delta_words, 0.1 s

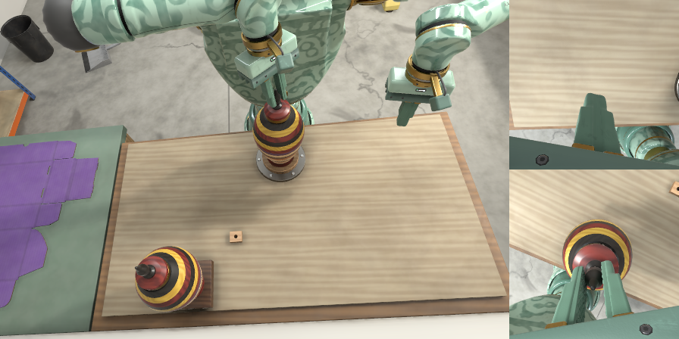R -11 516 412, 12 98 -16, -78 0 -62, 18. L 264 599 392, -2 99 -14, -98 1 20, 0. Base. Camera 1679, -10 90 43, 99 11 0

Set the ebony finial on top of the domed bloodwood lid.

R down 2 tipaway 0 close 18 L right 0 B500500500
